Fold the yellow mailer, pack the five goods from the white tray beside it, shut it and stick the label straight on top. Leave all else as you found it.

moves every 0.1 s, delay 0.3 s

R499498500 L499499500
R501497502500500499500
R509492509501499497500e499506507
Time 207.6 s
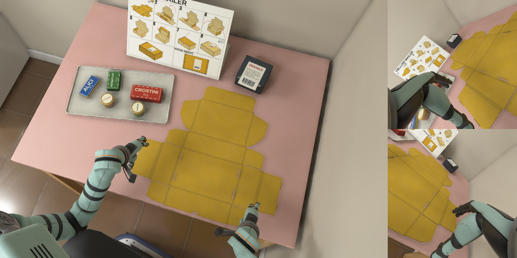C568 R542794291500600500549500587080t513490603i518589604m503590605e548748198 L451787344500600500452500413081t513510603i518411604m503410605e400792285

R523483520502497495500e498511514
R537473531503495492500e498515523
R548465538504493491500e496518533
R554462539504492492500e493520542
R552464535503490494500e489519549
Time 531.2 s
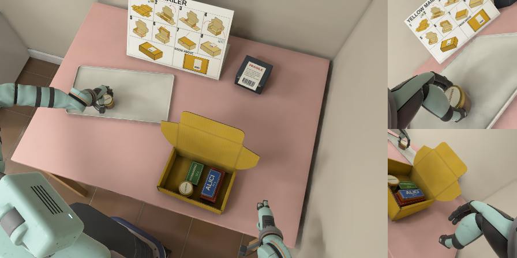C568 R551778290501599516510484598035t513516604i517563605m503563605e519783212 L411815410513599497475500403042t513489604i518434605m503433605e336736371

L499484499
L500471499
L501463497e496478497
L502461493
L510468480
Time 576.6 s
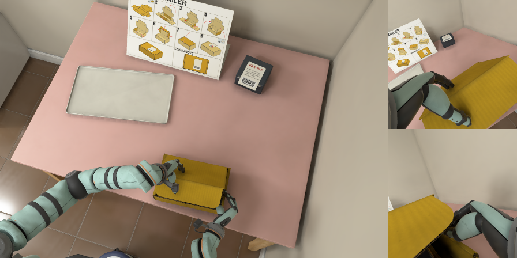C568 R525795311488539591598488518000t515531605i522544606m504542605e490812201 L486780320527591469475476406069t513500606i518422606m503415605e405775314

L499505500512500497500t500497501i500503500m500503501
L499504500511500497500t500497500
L499504501511500497500t499496500i500502500m500502500
L499504502510500498500
L499503502510500498500i500502500m500502500
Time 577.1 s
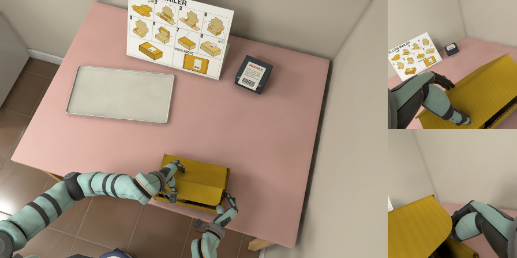C568 R525796311488539591598488518000t516531604i522544606m504542605e490812201 L486782320532594487474496403064t513499606i518425606m503420605e402778314

L500503502510500497500t500497500i500502500m500502500
L500503502510500497500
L499502502509500498500t500496500i500502500m500502500
L499501502507500499500m500502500
Lt499496500i500502500
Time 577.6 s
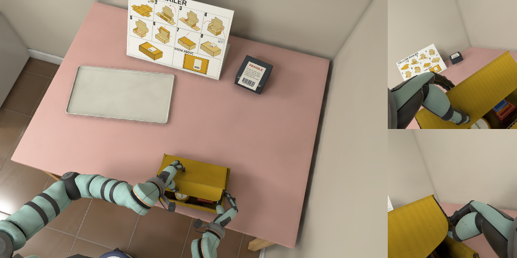C568 R525796311488539591598488518000t516531604i522544606m504542605e490812201 L486784322537593505475515404059t513496605i518427606m503423605e399780314

Lt499496500m500502500
R499498500500500500500 L499499500500500500500i500502500
Lt499496500m500502500
Lt500495500i500502500m500502500
Lm500502500
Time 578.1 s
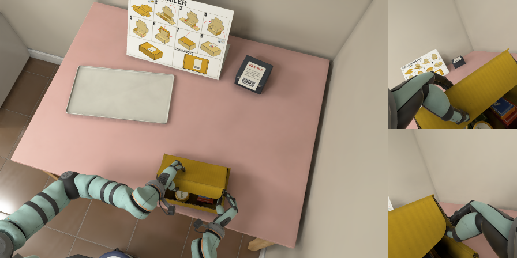C568 R525795311488539591598488518000t516531604i522544606m504542605e490812201 L487785322538592511475522406054t513494605i518430606m504425605e398780315

Li500502500
Lt499495499
L499500501503500499500i500503499m500502499
L500501503507500498500t499494499
L500501504508500497500t500493500i500504499m500503500
L500501503508500497500t500492500i500504500m500503501
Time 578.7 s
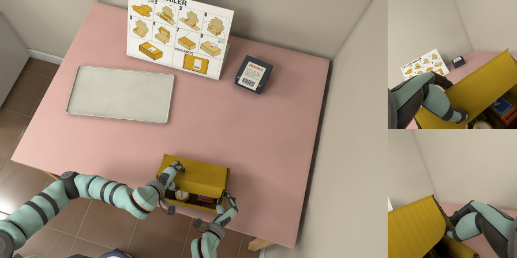C568 R525795311488539591598488518000t516531604i522544606m504542605e489812201 L487785322538592511475522406051t514493605i518431606m504428605e398780315

Li500504500m500503500
L499500501502499500500
hold
Lm500501500
Lt499493499i500504499m500503500
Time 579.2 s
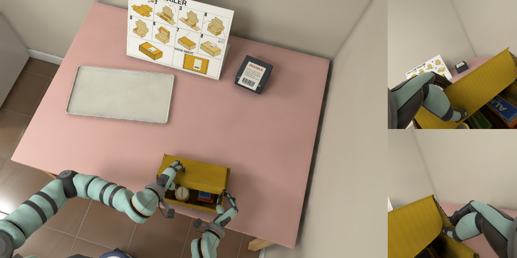C568 R525795311488539591598488518000t516531604i522544606m504542605e489812201 L487785324542588522475534409042t513489605i518436605m504432605e396780316

R499498500500500500500 L499499500t500492499
Lt500491499i500505500m500503500
Lt500490499i500506500m500503500
Lt500489499i499508499m500504500
Lt500488498i499509498m500505499
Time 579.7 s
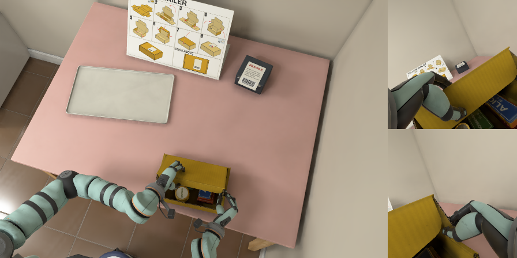C568 R525795311489539591598488517000t516531604i522544606m504542605e489812201 L487785324541588523476534409038t513487604i518438605m504435605e396780316

Lt500494499i500505499m500502500
Lt500497500i500503500
Lt500499500
Lt500499500i500502500m500501500
Lt500499500
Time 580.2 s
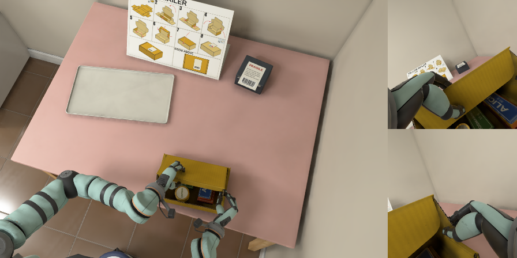C568 R525795311489539591598488517000t515531604i522544606m504542605e489812201 L487785324541588523476535409032t513483604i518439605m504437605e396780316

Lt500499500i500502500m500501500
hold
Lt500499500
Li500502500m499500500
hold
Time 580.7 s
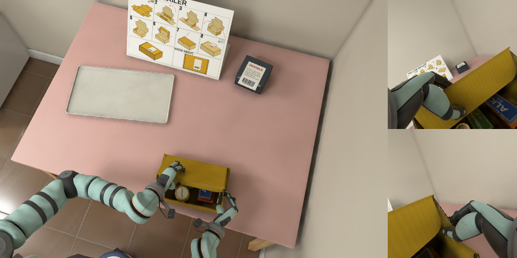C568 R525795311489539591598488517000t515531604i522544606m504542605e489812201 L487785324541588523476535409036t513486605i518438605m504436605e396780316

hold
Lm500501500
Rt501507498i497492497
Rt501500500i500501500
Rt500499500m500501500
Rt500498500i500501500m500502500
Rt500498500i500501501m500503500
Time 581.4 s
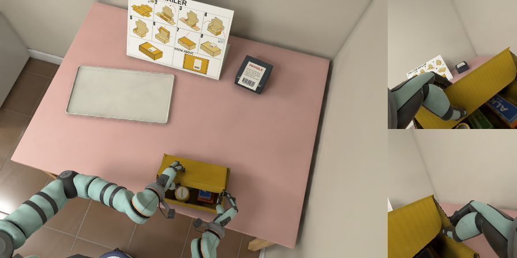C568 R525795311489539591598488517000t515531604i522544606m504542605e489812201 L487785324541588523476534409038t513487605i518438606m503435605e396780316

Rt500497500i500502501m500504500
Rt499492500i500512500m500510500
Rt498489500i497511499m500514501
Rt498492500i497511499
Rt498497500i497504499m500506500
